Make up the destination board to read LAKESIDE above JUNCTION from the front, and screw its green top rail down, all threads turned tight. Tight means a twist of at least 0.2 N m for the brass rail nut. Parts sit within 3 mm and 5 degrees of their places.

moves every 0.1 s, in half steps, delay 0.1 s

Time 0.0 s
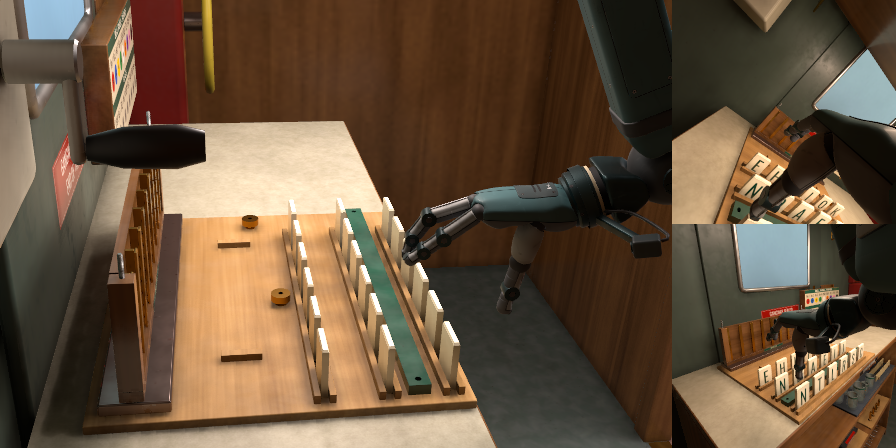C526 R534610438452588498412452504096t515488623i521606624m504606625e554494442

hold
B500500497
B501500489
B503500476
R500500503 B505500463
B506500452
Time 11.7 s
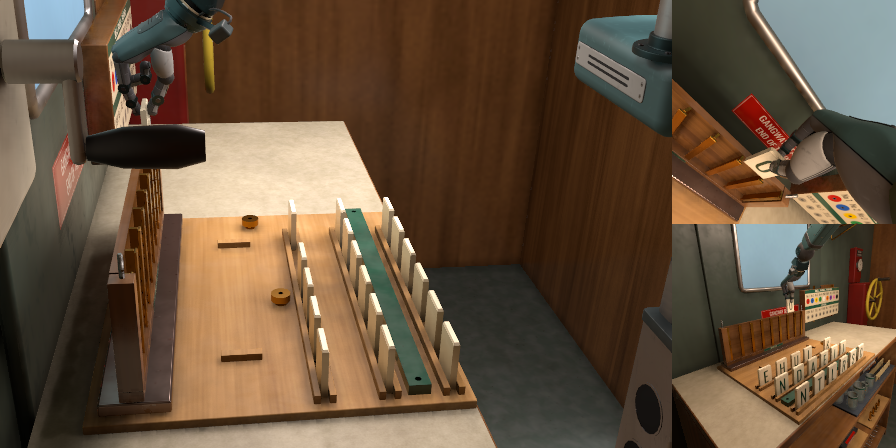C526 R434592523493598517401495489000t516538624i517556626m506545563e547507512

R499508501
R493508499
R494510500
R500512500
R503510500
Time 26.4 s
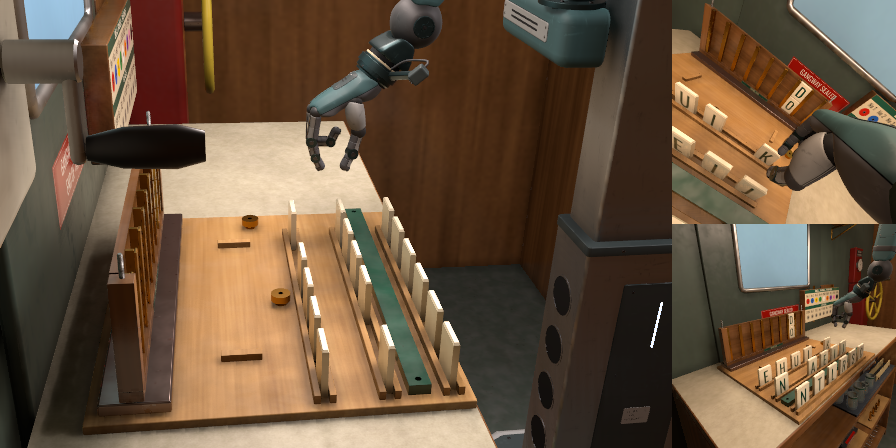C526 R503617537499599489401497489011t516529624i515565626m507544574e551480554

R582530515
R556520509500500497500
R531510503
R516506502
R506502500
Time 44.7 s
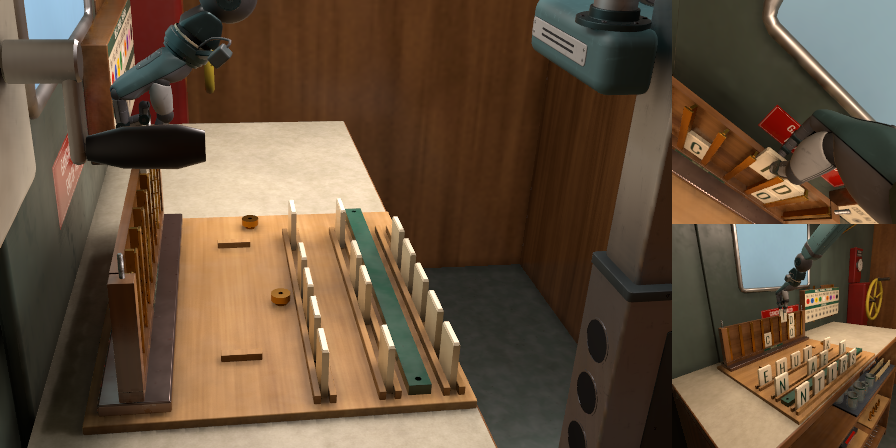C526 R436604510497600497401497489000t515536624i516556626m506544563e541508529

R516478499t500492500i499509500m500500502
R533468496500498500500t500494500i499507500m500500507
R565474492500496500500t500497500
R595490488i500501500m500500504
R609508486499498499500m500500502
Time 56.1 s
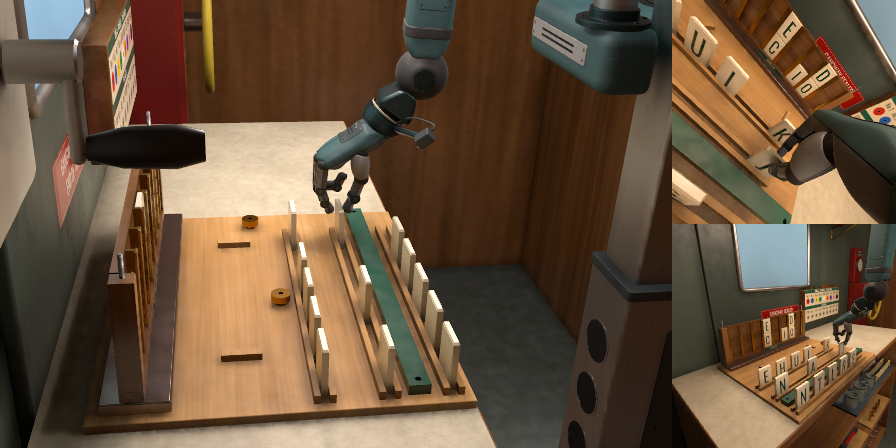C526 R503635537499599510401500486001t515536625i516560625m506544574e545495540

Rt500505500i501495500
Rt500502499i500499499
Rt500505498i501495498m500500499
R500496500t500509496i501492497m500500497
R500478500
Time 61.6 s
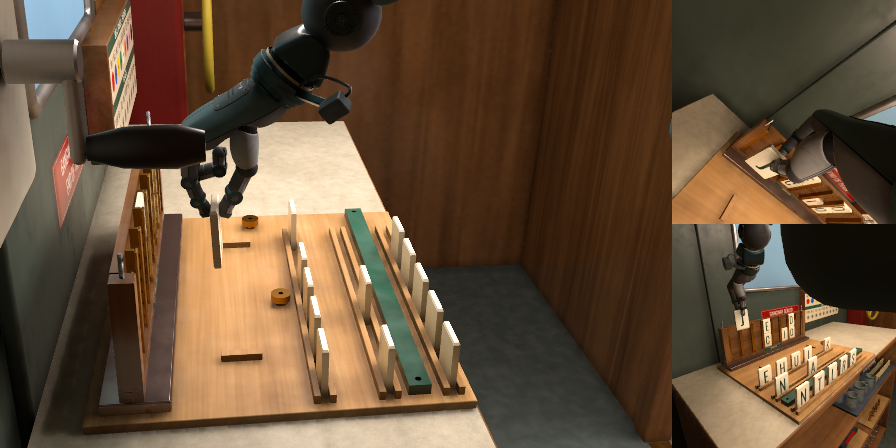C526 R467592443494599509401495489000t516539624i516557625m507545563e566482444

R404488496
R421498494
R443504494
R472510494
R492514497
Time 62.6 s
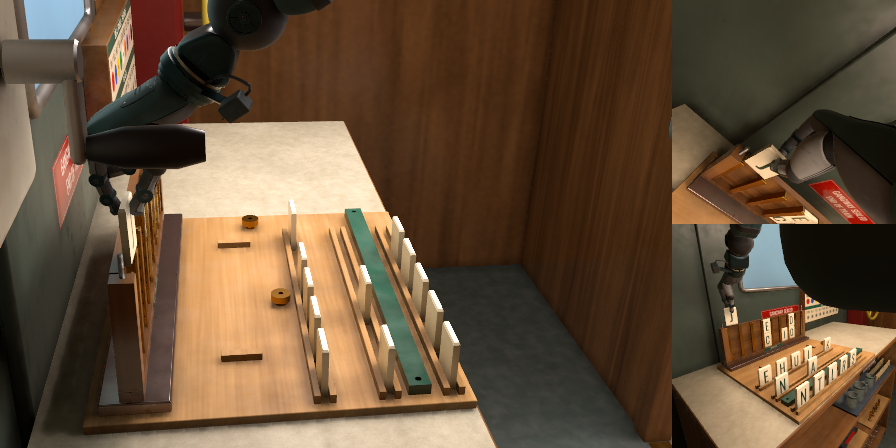C526 R447592442492599509401493489000t516539624i516557625m507545563e557500444

R500500500500500500500
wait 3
R500502503501498501500
R499506504506496503500
R494510503504496501500
R492510500
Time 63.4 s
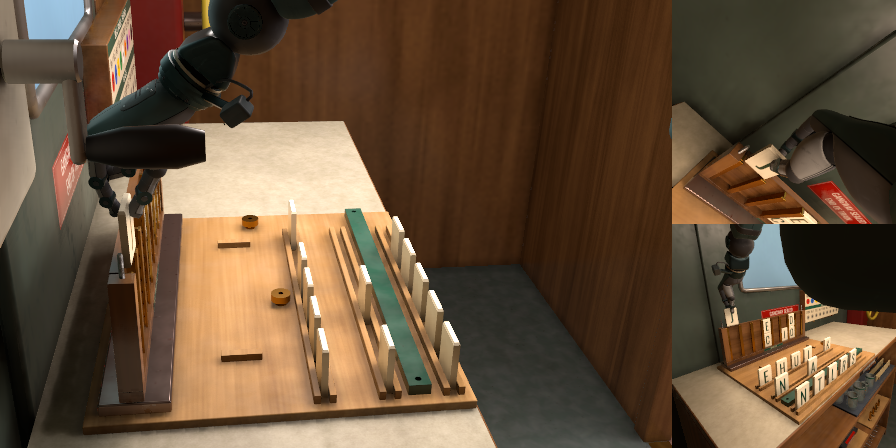C526 R446593442491599511401492487000t516539624i516557625m507545563e557501444

R494510500
R500510500
R503508500
R503508500
hold
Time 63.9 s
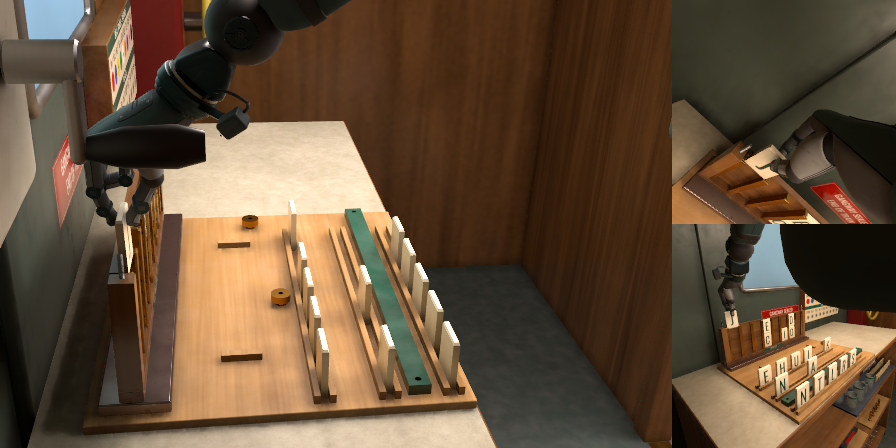C526 R446596442491599511401492487000t516539624i516557625m507545563e556504444

R500502500
hold
hold
hold
R501516501
R501532501t501506499i501493498
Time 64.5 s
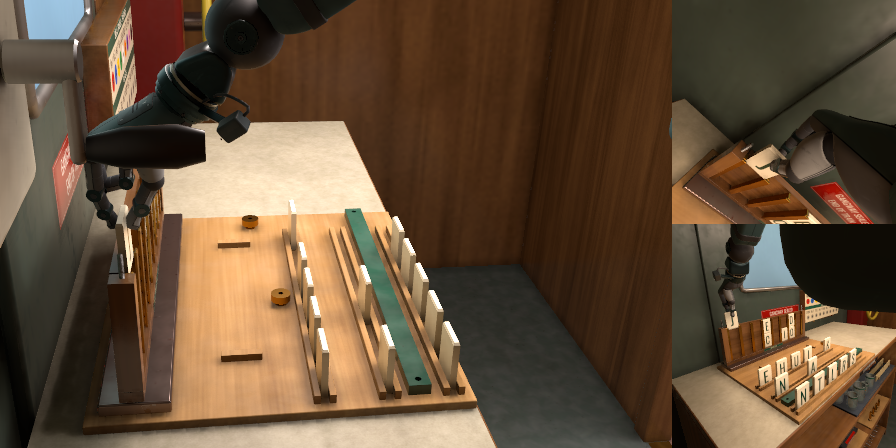C526 R446597442491599511401492487000t516539624i516557625m507545563e556504444

R501542501t500502499i500498499
R501536501t500499500i500501500
R501522501t500497500i499504500
R504500501t500495500i499505500
R516480502t500492500i499507500m500498504
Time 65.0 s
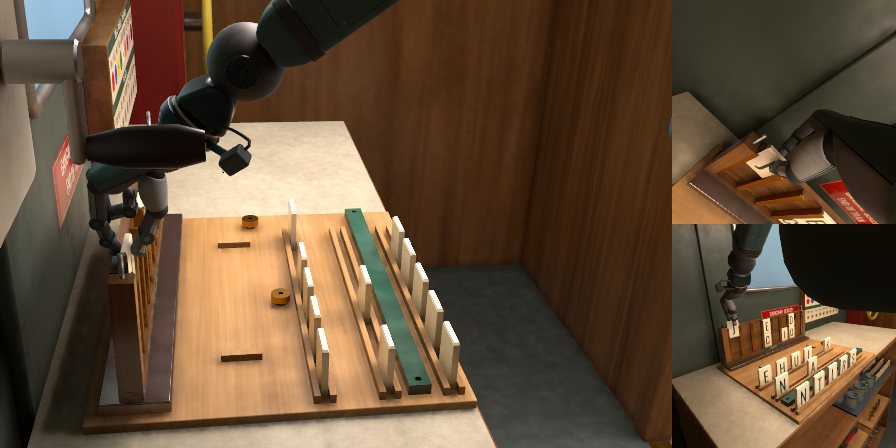C526 R446604443491599511401492487002t516536624i516560625m507545563e555509444

R535468502i500504500m500497505
R569474505i500502500m500499505
R599488507m500500503
R613508510501500499500m500500502
R613522510503498497500m500500502
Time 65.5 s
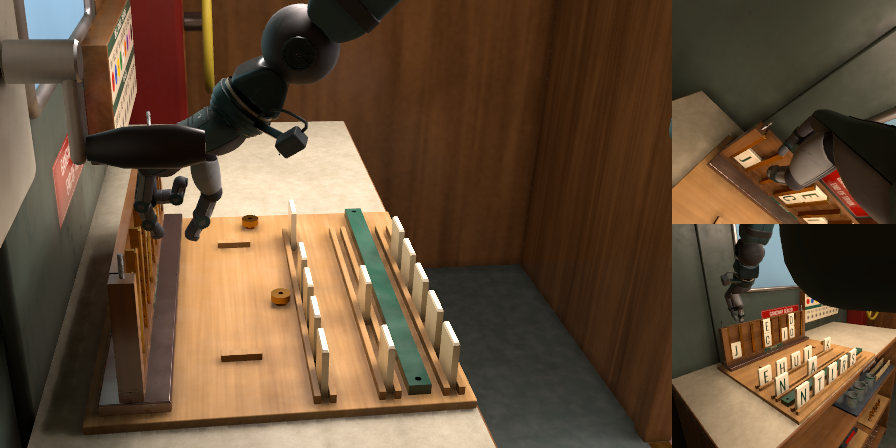C526 R464600444490599511401492487010t516529624i515565625m507543568e562490445

R612532508504496496500m500500502
R610536507504496496500m500500502
R612536508504496496500m500500502
R610536510504498496500m500500502
R610538510504498496500m500500502
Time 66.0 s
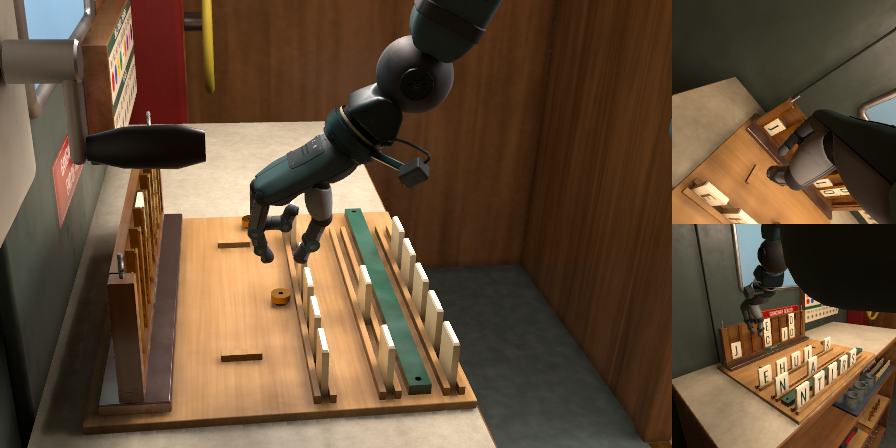C526 R490608446492599515401494484010t516529624i515565625m507543571e567482445

R610538507504496496500m500500502
R610536507504496496500m499500502
R609536508504498496500
R609536508504498496500m500501501
R603536508504498496500m500501501
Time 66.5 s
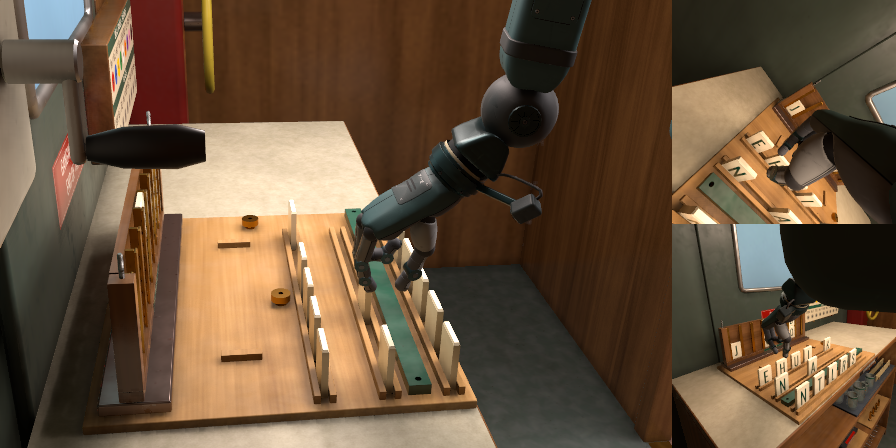C526 R518618448494598518402497481010t516529624i515565625m506543573e568480447

R582528506504498496500
R557520506
R531510503
R516506502
R506502500
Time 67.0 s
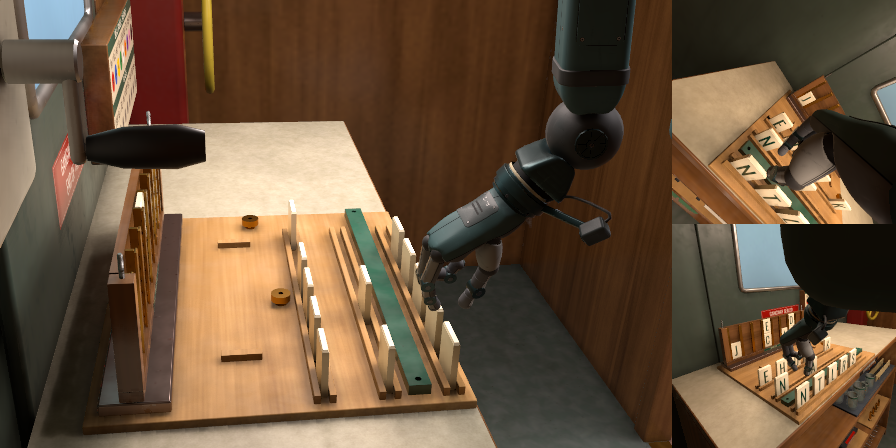C526 R534623449495598520402499480010t516529624i515565625m506544574e566483448

hold
hold
R503524500503496500500
R504546499503494500500t500505500i500496500
R501558499503496500500
R499550499i500496500
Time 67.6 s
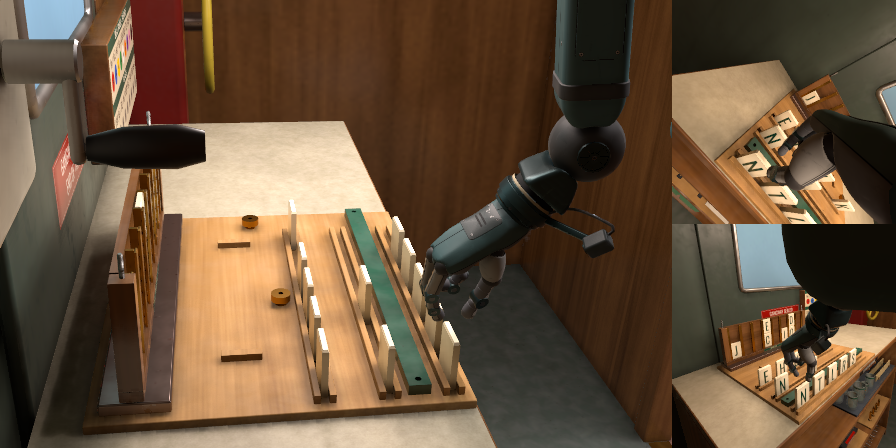C526 R535628449495598522402500478009t516530624i515564625m506544574e564487448

R500530500t499504500i500496500
Rt499504500i500496500
R500500500i501495500
Rt500504500i500495500
Rt500501500i500498500
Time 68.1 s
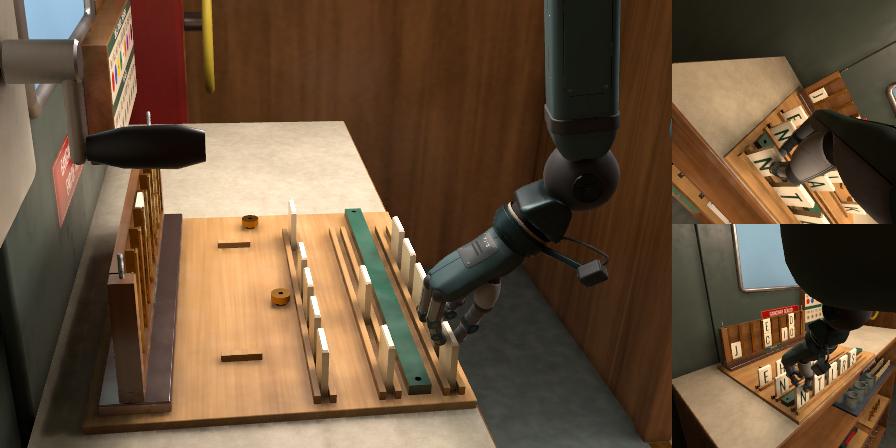C526 R535635449495597522403500478000t515536624i516557626m506544574e560494448

Rt501504499i501497499m500500499
R500496500t501508497i501493497m500500497
R500476500t501509497i501492497
R499452501t501510497i502491497m500500497
R489424503t501509497m500500497
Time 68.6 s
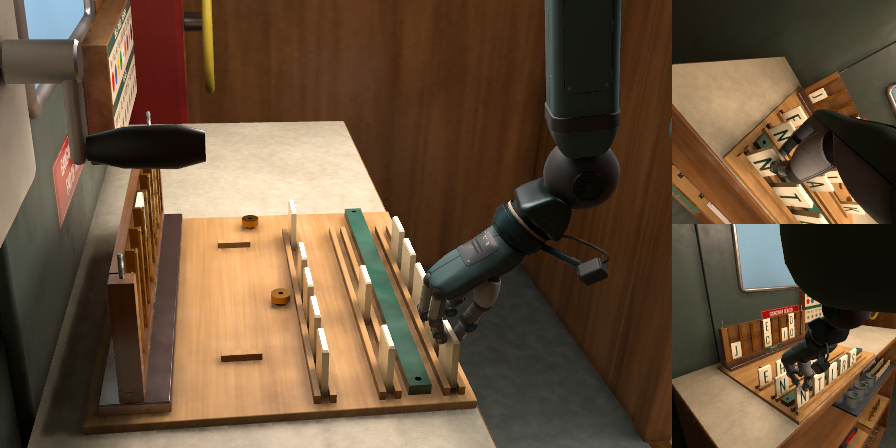C526 R535633449495597522403500478000t515538624i516556625m506544572e561493448

R473408507500502500500m500500497
R445418515i501491497m500500497
R419436523500504500500
R404452527501504501500m500500497
R399460529500504503500
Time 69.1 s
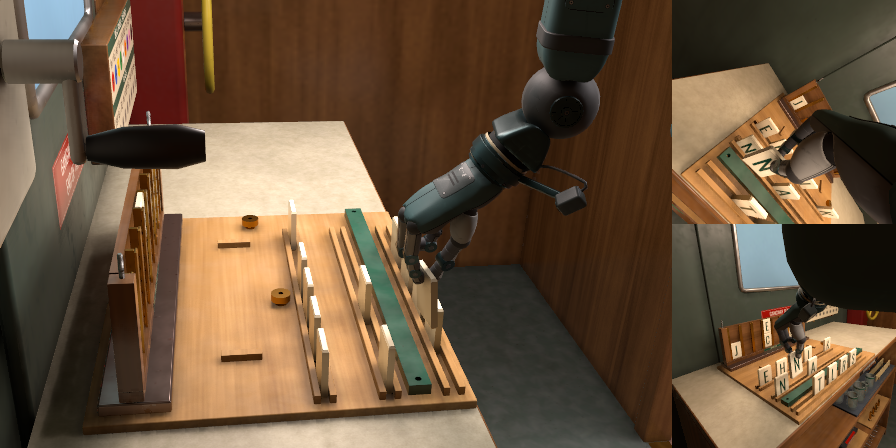C526 R525614452495597522402500479000t515538624i517556625m506544568e572475449

R399462529500504503500
R398462527m500500497
R398462527501502501500
R398462530500504503500
R398462530
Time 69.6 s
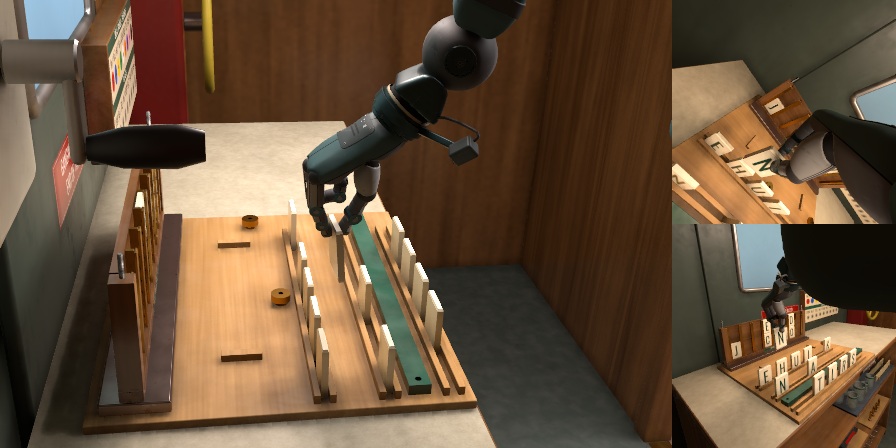C526 R498604459495597523402499482000t515538624i517556625m506544564e572475451

R399462529500502503500
R399462526
R401462527500502503500
R398462527
R396464526501502504500
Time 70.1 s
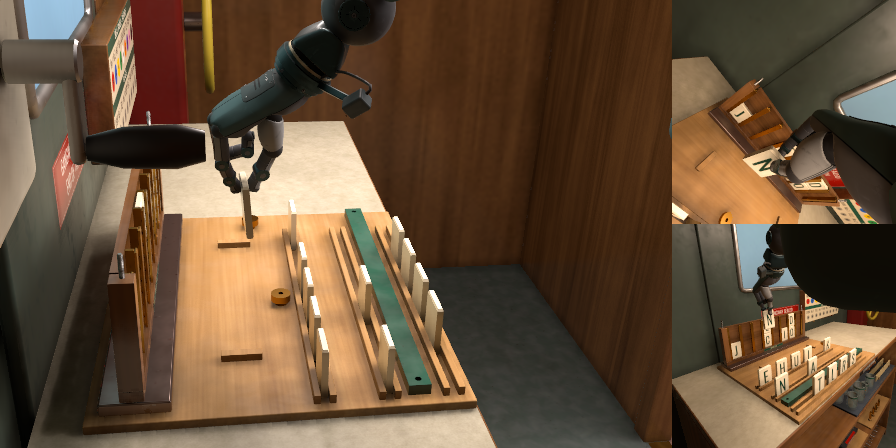C526 R470593467494597523401498485000t515538624i517556625m506544563e565485454

R397476517
R398488507500498503500
R415500499
R439506495501498501500
R469510494
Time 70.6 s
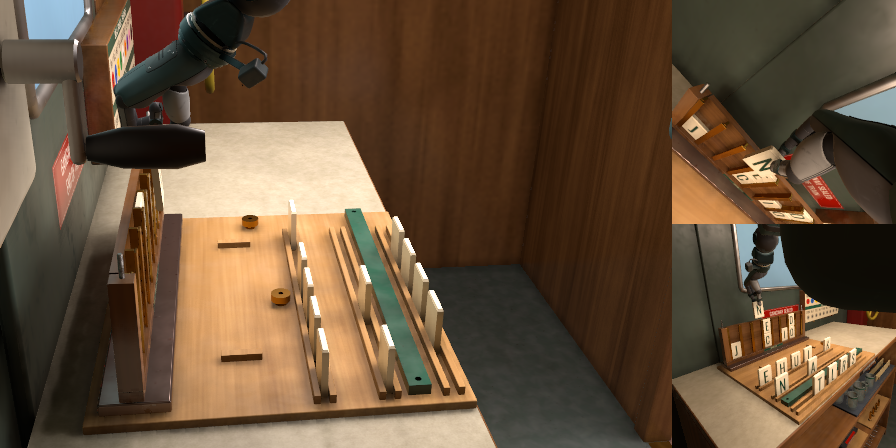C526 R447590470494597523401497485000t515538624i517556625m506544563e558502455

R489512497
R499510499
R500506500t503508498m500501499
R501504499
hold
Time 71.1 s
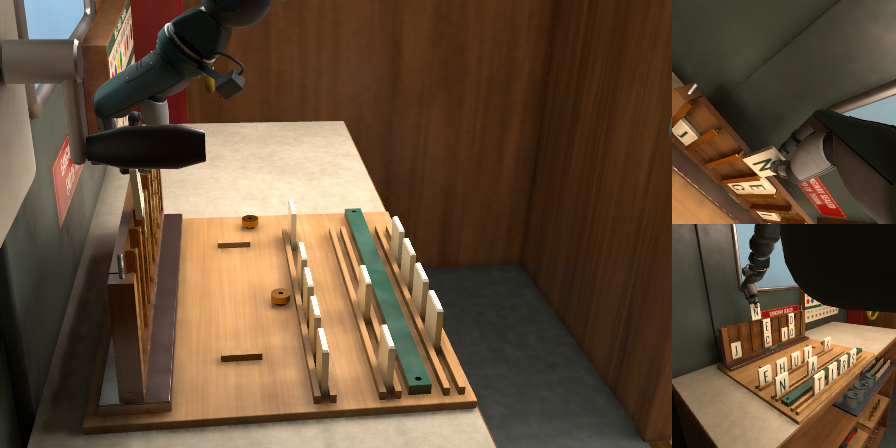C526 R443592469493597523401497484000t515538624i517556625m506544563e556509454

hold
R500498500
hold
R500500500500500500500
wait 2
R499500501
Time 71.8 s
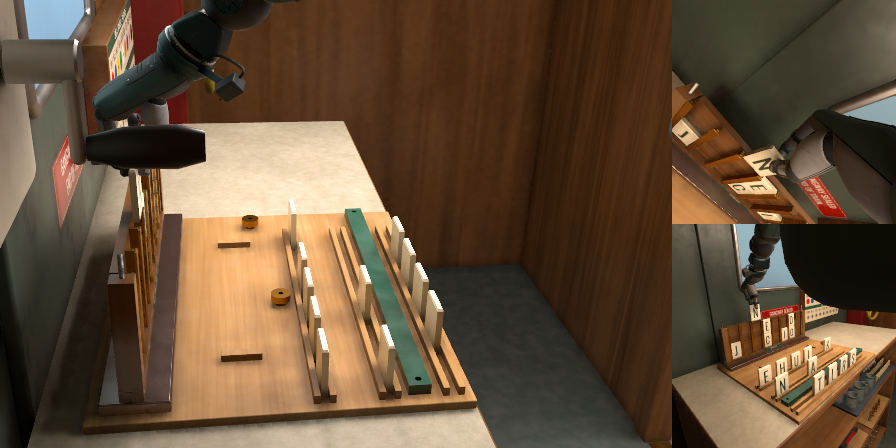C526 R443593469493597523401497484000t516538624i517556625m506545562e556509454

R497502503
R494506503
R492510500
R494510500
R499510499
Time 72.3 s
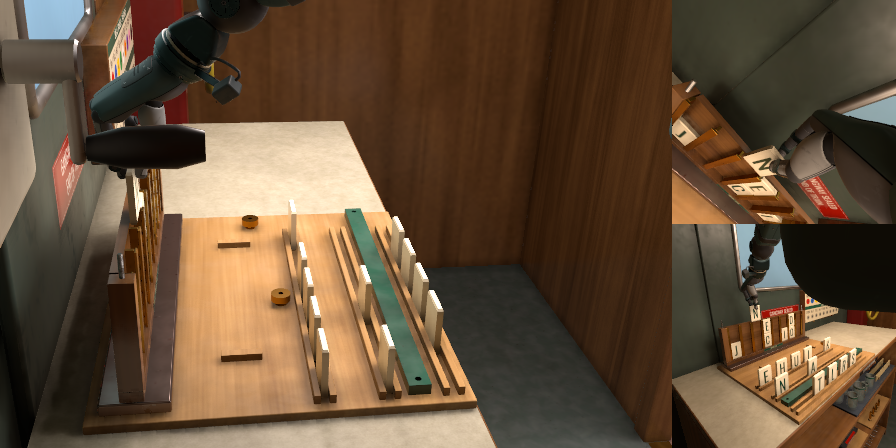C526 R441594469493597523401497484000t516538624i517556625m506545562e555513454

R503510500
R503508500
hold
R500502500
hold
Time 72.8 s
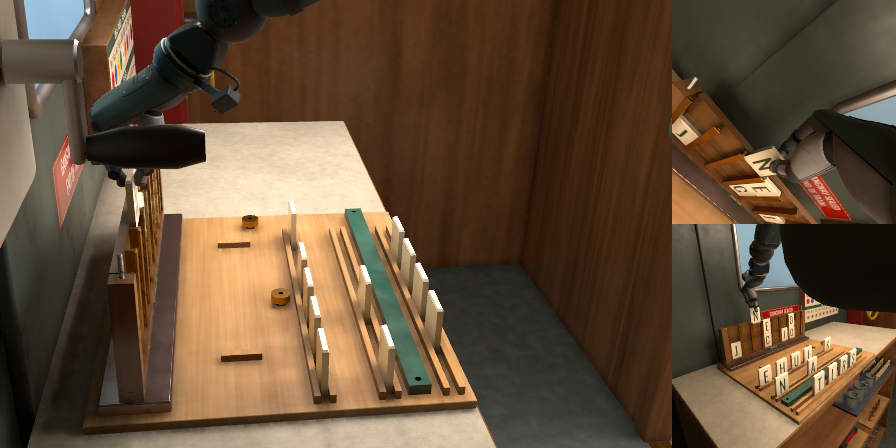C526 R441596469493597523401497484000t516538624i517556625m506545562e555514454

hold
hold
R501516501
R501534501t501507498i501493498
R501544501t500502499i500498499
R501540501t500499500i500501500
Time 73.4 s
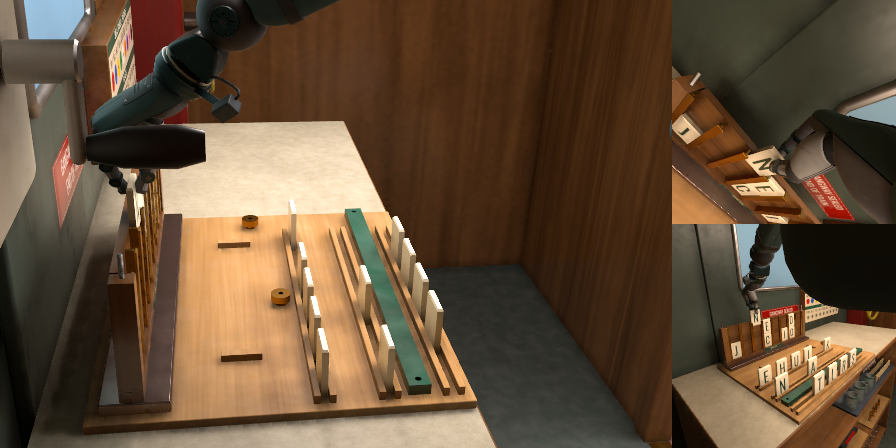C526 R441600469493597523401497484000t516538624i517556626m506545562e554516455

Rt500497500i500503500
R504502499t500495500i499505500
R514480494t500492500i499508500m500499505
R534470489t500494500i499506500m500499504
R567472479500498500500m500499508
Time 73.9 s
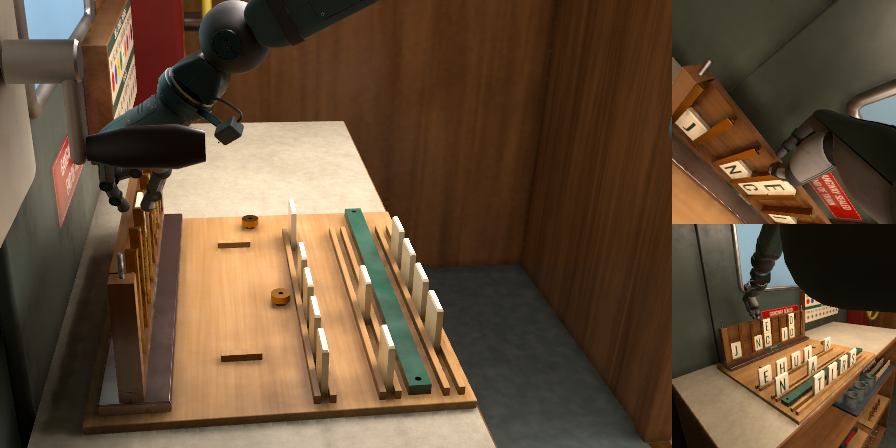C526 R442604469493597523401497484006t516532624i516561626m506545563e554517455

R596488470i499501500m500500505
R612508466499498499500
R612524466t499500500m500500502
R609536469496500496500m500500502
R606542469m500500502
